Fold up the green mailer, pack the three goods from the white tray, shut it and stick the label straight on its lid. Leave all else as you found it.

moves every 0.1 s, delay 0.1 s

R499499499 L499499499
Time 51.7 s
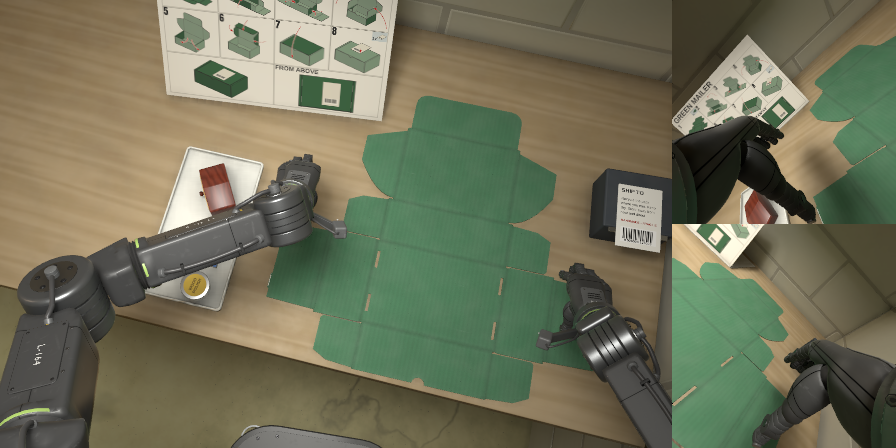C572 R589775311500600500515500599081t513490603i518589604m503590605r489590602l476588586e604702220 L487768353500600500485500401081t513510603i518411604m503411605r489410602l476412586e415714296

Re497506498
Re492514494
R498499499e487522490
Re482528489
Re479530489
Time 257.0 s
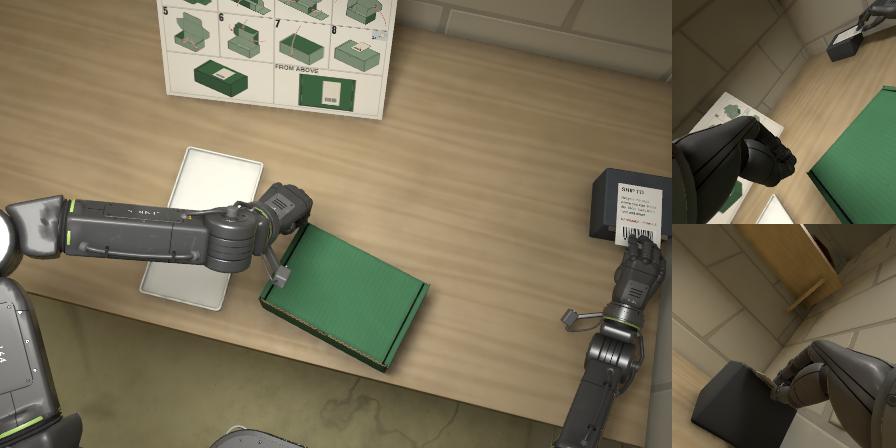C572 R625786339532542585514409539000t513533605i518544606m504544606r489543604l477541592e570766234 L483758339506600507438509422000t512465603i518458605m504459605r489458602l477456592e393697310

R494480485509500497500i499492497m500495498
R493473483507500498500r500498499
R491466480t501512495i499490495
R490460477
R489457474
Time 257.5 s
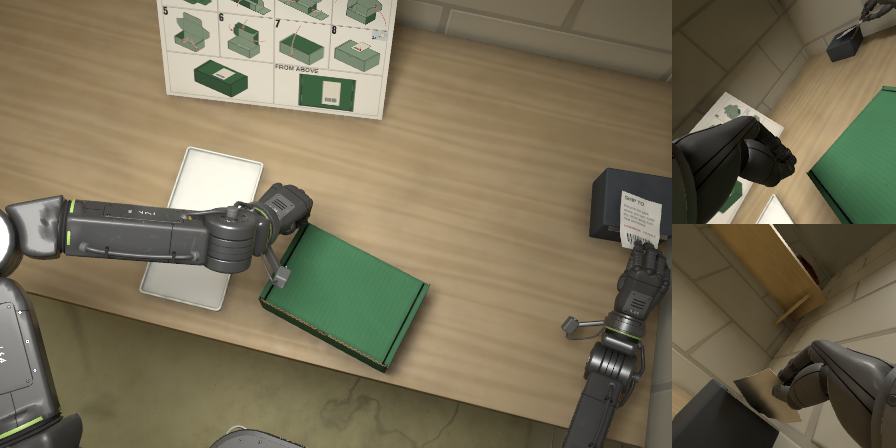C572 R623778334533532589511405530000t514535604i517544606m504542605r490540602l477540592e571769225 L483758338506600507438509422000t512465603i518458605m504459605r489458602l477456592e393697310

R489456473
R489459475
R492471483
R495485491
R498494497
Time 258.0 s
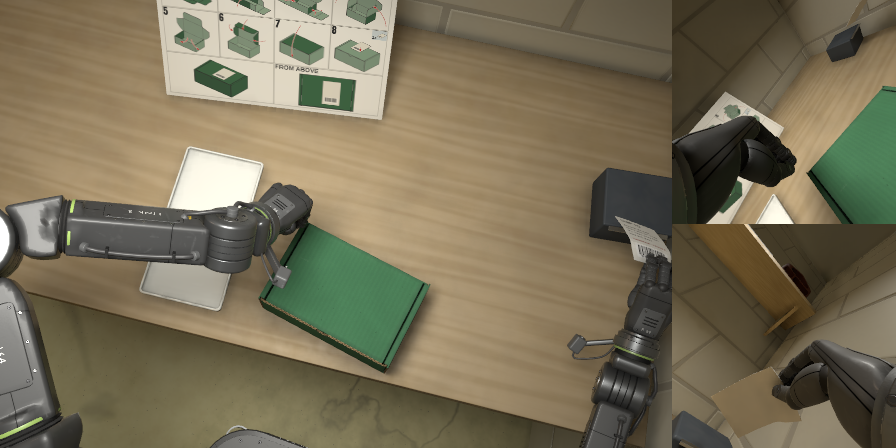C572 R619760323533532589511405530000t513535604i516544605m504542605r489540602l477540592e572772210 L483758338506600507438509422000t512465603i518458605m504459605r489458602l477456592e393697310

hold
Rt500512495i501490496
hold
R487499500497501500500
R466498500490503500500
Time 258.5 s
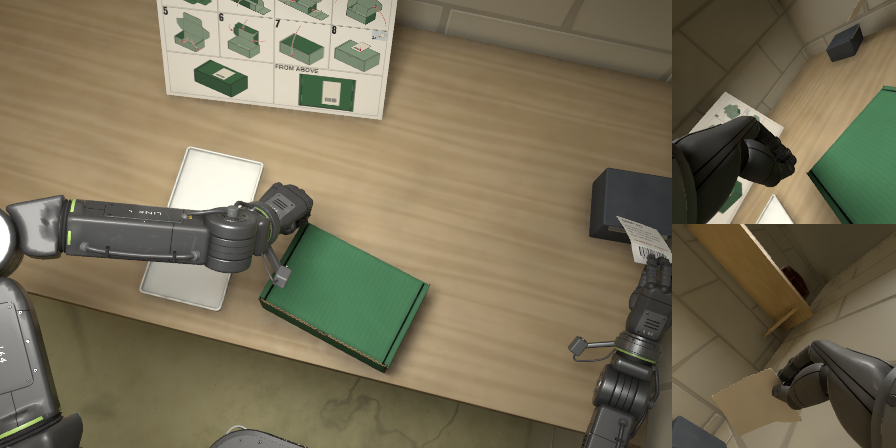C572 R619759323533531589511405529000t514535604i518544605m504542605r489540602l477540592e572772209 L483758339505600507438509422000t512465603i518458605m504459605r489458602l477456592e393697310

R446496498484505501500i498491497m500497499r501498499
R436494496481506501500
R434494495480507501500
R435495495481507500500
R436496495481507499500
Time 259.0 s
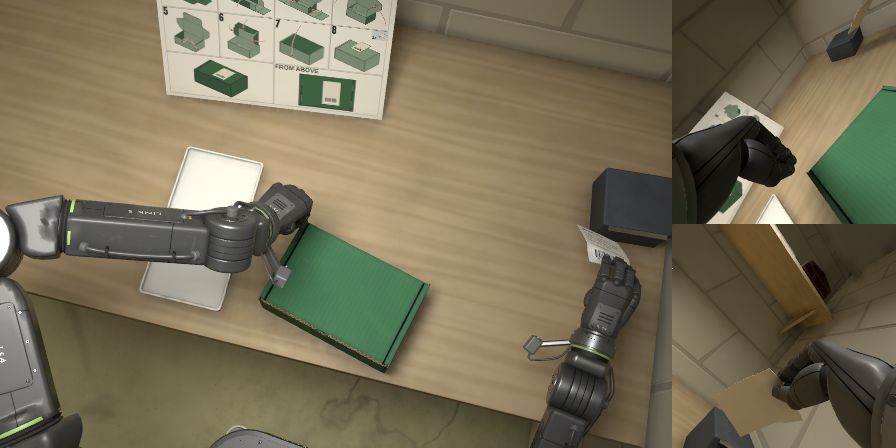C572 R599758322538549578514413548000t513535604i518544606m503542606r490540602l477540592e554785212 L483758339505600507438509422000t512465603i518458605m504459605r489458602l477456592e393697310

R435497495482506499500e463512517
R435496495484506498500e480505510
R435497495486505497500e492501507
R435497494488505497500e496499508
R435498494489504496500e495499511
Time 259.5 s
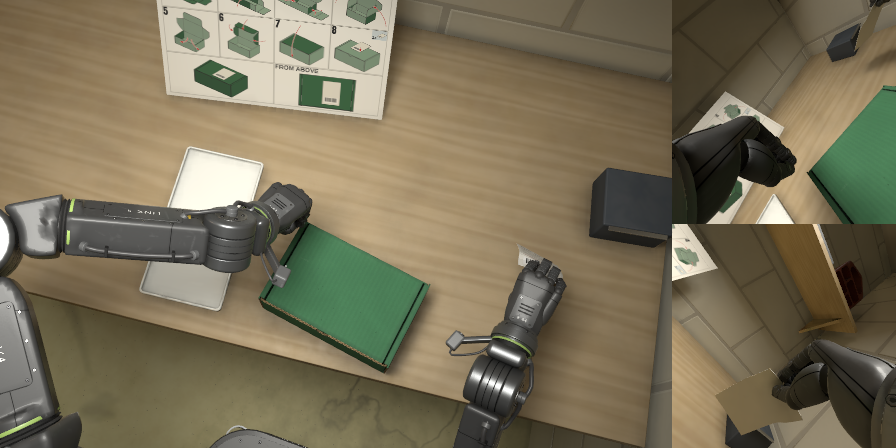C572 R572757319547566559518427566000t513535604i518544606m503542606r490540602l477540592e538791219 L483758339506600507438509422000t512465603i518458605m504459605r489458602l477456592e393697310

R434499494491503496500e496498513
R434500494493502495500e487500514
R434501494496501494500e477503511
R434501493500500493500e468506505
R436501493506499491500t499512496i499490496r500499500e469507494
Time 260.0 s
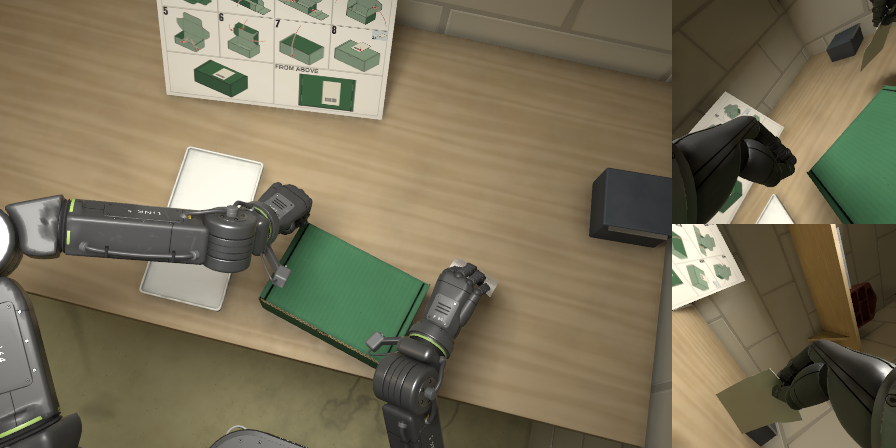C572 R544757316554569548517435574000t513535604i518544606m503542606r490540602l477540592e533791223 L483758339506600507438509422000t512465603i518458605m504459605r489458602l477456592e393697310

R441501492513498491500e475507484
R448502493518496491500
R456503493520495491500e495504478
R461503494521495491500e508502485
R465503494522496492500e514500493
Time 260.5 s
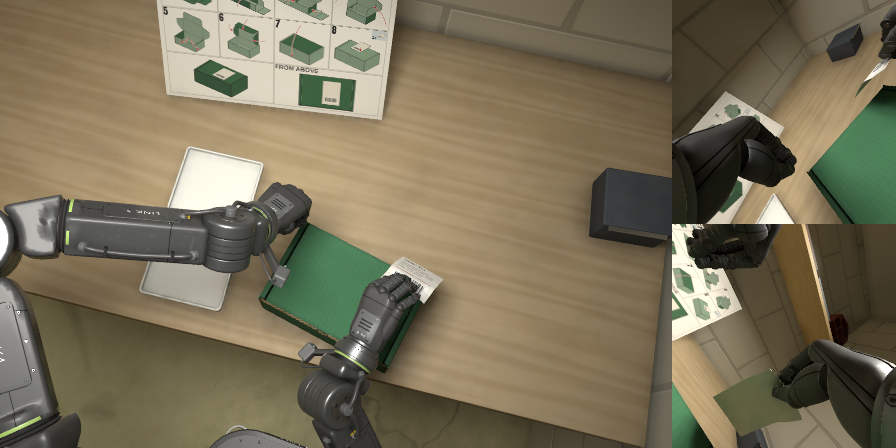C572 R520756314561552560507421561000t513535604i518544606m503542606r490540602l477540592e523794217 L483758339506600507438509422000t512465603i518458605m504459605r489458602l477456592e393697310

R468503495522496492500
R470502495522496493500
R466503495518497493500
R458505493511499495500
R460512492505500496500e475502501
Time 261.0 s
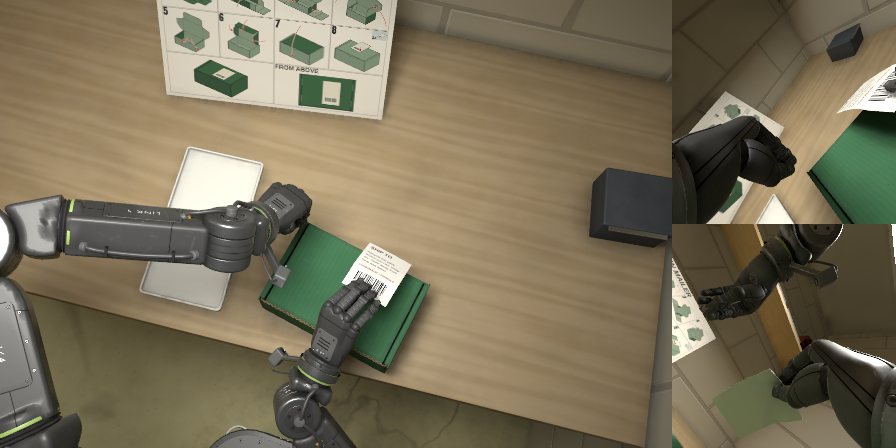C572 R506757312562523575495406533000t513535604i518544606m503542606r490540602l477540592e527794216 L483758339506600507438509422000t512465603i518458605m504459605r489458602l477456592e393697310

R472522492e481502494
R487524494
R497517496500500500500
hold
hold
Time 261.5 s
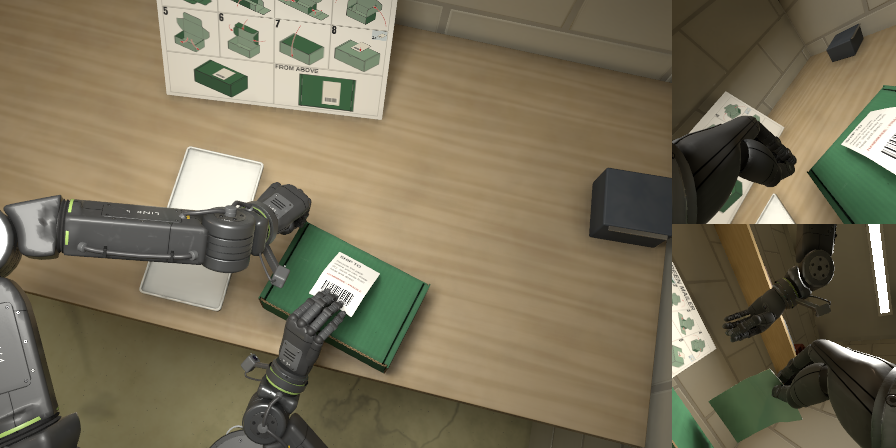C572 R495764310562518576491405529000t513535604i518544606m503542606r490540602l477540592e520795214 L483758339506600507438509422000t512465603i518458605m504459605r489458602l477456592e393697310

hold
hold
Rt499512495m500498499r500498499
hold
hold
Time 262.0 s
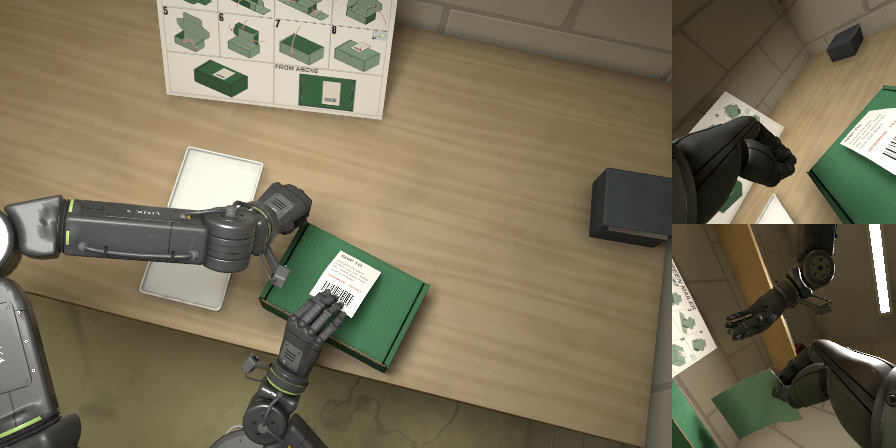C572 R495764310562518576491405529000t513535604i518544606m503542606r490540602l477540592e520795214 L483758339506600507438509422000t512465603i518458605m504459605r489458602l477456592e393697310

R502500498
hold
hold
hold
hold
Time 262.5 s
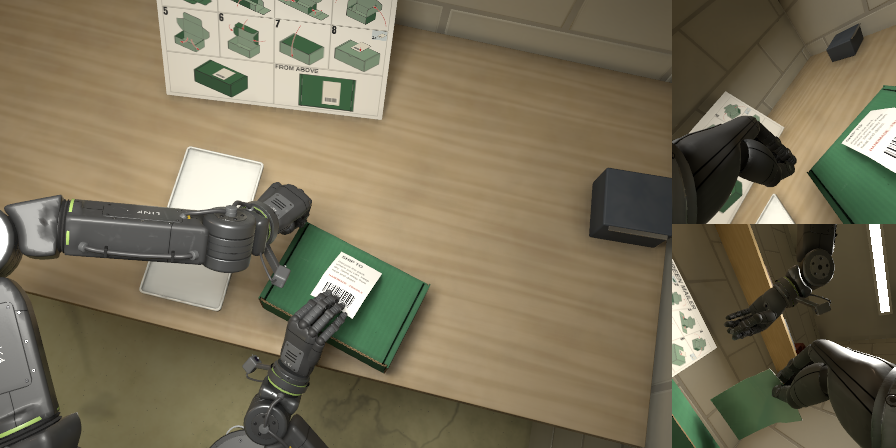C572 R496765309562518576492405529000t513535604i518544606m503542606r490540602l477540592e521795214 L483758339506600507438509422000t512465603i518458605m504459605r489458602l477456592e393697310

R500508499500499501500 L513507494
R501517499500498502500 L525515490
R501524499500497502500 L536522487e539508512
R502526499500497502500 L539523487
R499525496 L539523487
R498523494 L536522487
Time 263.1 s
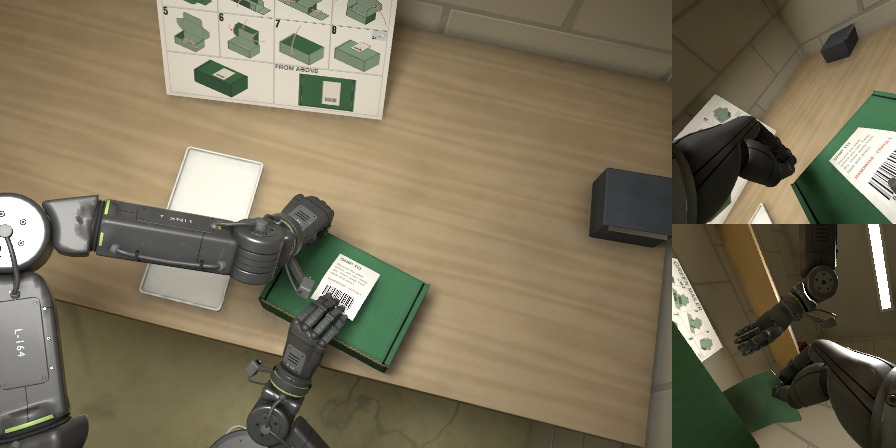C572 R496771310560519578493405529000t513535604i518544606m503542606r490540602l477540592e523794213 L493765336505600507439509422000t512465603i518458605m504459605r489458602l477456592e404700314

R497516494 L525515491
L513507494
R499502498
hold
hold
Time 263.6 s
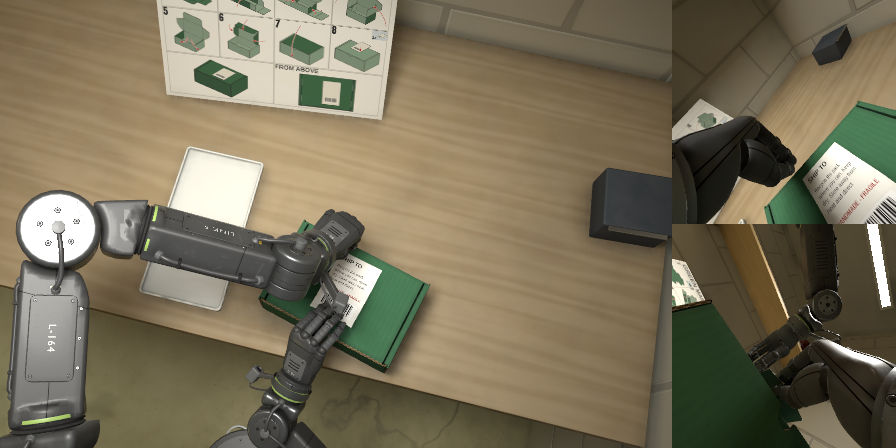C572 R495778308559519578493405529000t513535604i518544606m503542606r490540602l477540592e523795211 L503771333505600507439509422000t512465603i518458605m504459605r489458602l477456592e414704316

Rr501497498
hold
hold
Rr500499499 L500499499
hold
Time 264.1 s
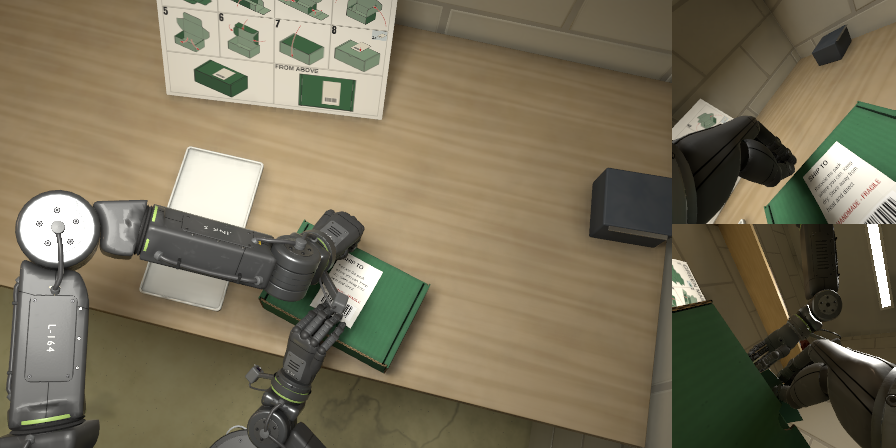C572 R495778308559520578493405529000t513535604i518544606m503542606r490539601l477540592e523795211 L503771332506600507438509422000t512465603i518458605m504459605r489458602l477456592e414704316

hold
R500499498501499500500 L512513489
R500499498501497500500 L521526481e528515502
R500500498 L521529481
L512521488
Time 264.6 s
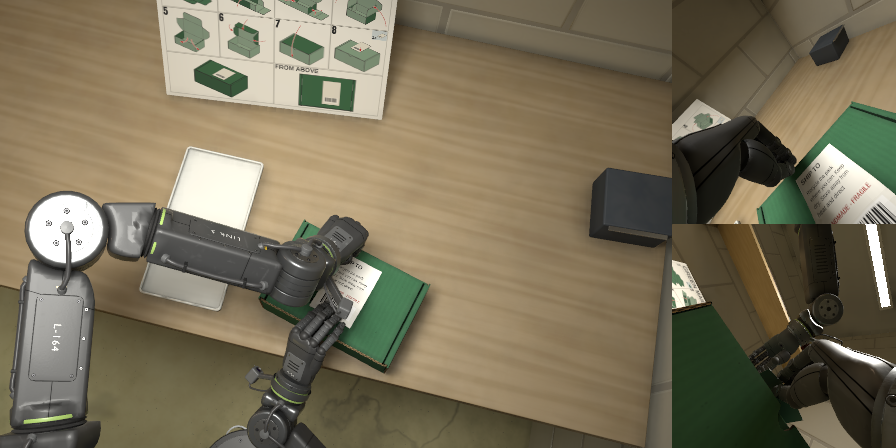C572 R495778308558519579492404529000t513535604i518544606m503542606r490540601l477540592e524794211 L506774330506600507438509422000t512465603i518458605m504459605r489458602l477456592e418706316

L503513494
L499510497
L498510498
R500499499 L499509498
L499507498t501491497i499504498m500502499
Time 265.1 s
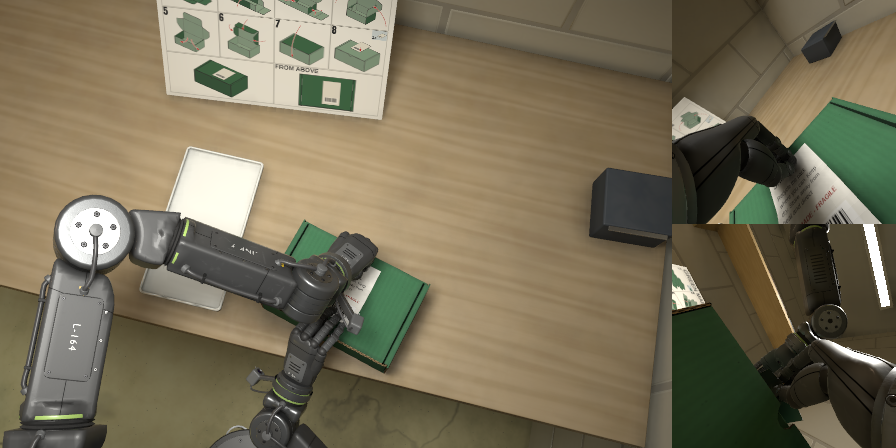C572 R495778308557519580492404528000t513535604i518544606m503542606r490540601l477540592e525795211 L508781327506600507438509422000t512465603i518458605m504459605r489458602l477456592e422711317

Lt503479491i498511495m500505497
L500507499t505469482i498517491m500509495
Lt506469482i498517491
L500506500
Lm498508496
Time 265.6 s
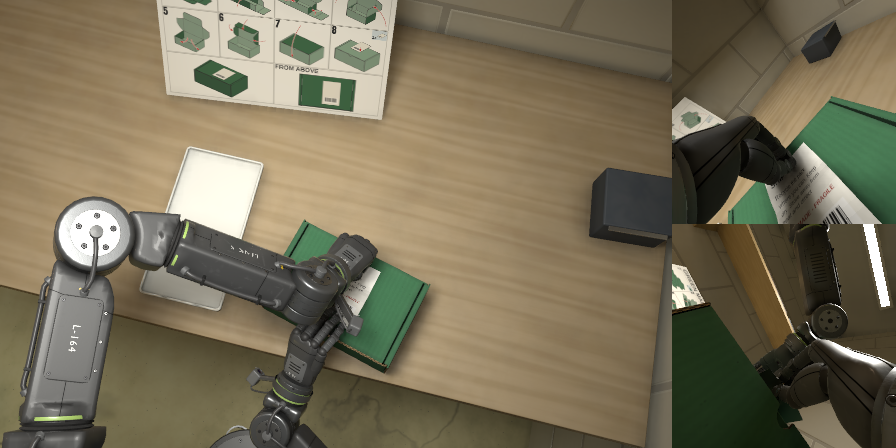C572 R495778308557519580492404528000t513535604i518544606m503542606r490540601l477540592e525794211 L508782327506600507439509422000t511461602i517460605m506460604r489458602l477456592e422711317

hold
hold
R500497499
R500494499t500509496i499492497m500499499r500499500
Rt500503499i500497499m500499500r500499500
